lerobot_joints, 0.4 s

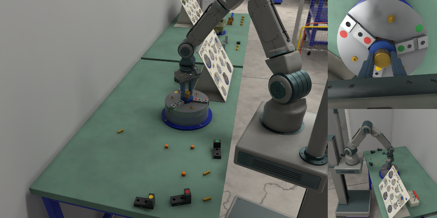R joints 30 31 28 118 -25 36 -138, 499 -57 969, 0 -1 -100, 46 89 0, 32. Torso joints 595. Base. Camera -47 1029 1679, 44 -71 -55, -86 -51 -4
{"j1.pos": 29.9, "j2.pos": 31.3, "j3.pos": 27.8, "j4.pos": 117.6, "j5.pos": -24.5, "j6.pos": 36.4, "j7.pos": -138.3, "grip.pos": 29, "t1.pos": 595.2, "forward.pos": 0.0, "left.pos": 0.0, "turn_left.pos": 0.0}

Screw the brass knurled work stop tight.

{"j1.pos": 28.6, "j2.pos": 31.2, "j3.pos": 26.2, "j4.pos": 117.5, "j5.pos": -23.4, "j6.pos": 36.1, "j7.pos": -133.4, "grip.pos": 0, "t1.pos": 595.1, "forward.pos": 0.0, "left.pos": 0.0, "turn_left.pos": 0.0}
